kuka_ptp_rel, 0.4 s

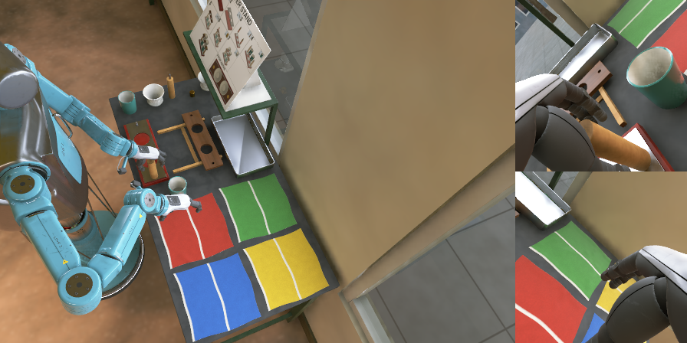R joints 86 81 -95 134 49 -62 63, 404 -317 263, 0 0 -100, 100 0 0, 96, tips 15 -12 123, 21 106 124, 4 106 125. L joints 24 4 -63 105 -14 -95 60, 376 -23 114, 2 3 -100, -100 0 -2, 58, tips 15 -10 124, 21 -83 125, 4 -83 125. Torso joints 429. Base. Camera 312 -867 1500, 28 42 -86, 92 -39 10

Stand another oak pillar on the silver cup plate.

L: PTP_REL {A1 -1.58, A2 6.37, A3 3.62, A4 6.84, A5 3.34, A6 0.28, A7 -2.21}
L: GRIP(58.0)
